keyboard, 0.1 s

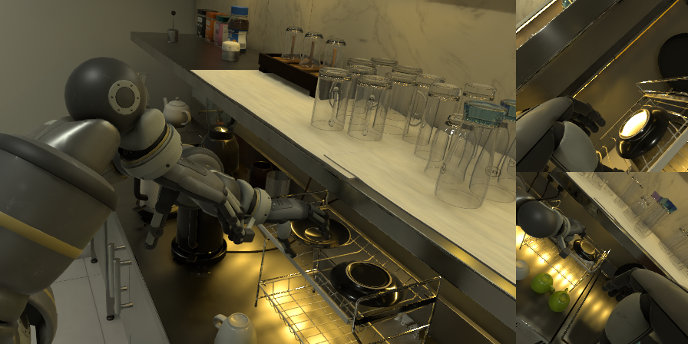R -50 298 484, 0 100 0, 90 0 44, 81, tips 13 -10 103, 18 89 104, 3 90 105, -11 90 102, -24 88 86. L 139 449 735, 50 86 14, -82 52 -23, 57, tips 13 -5 104, 18 -74 105, 3 -74 105, -10 -75 102, -23 -76 91. Camera 1628, 4 39 92, 99 -10 0

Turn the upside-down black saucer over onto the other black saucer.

L> d7 f2 s4
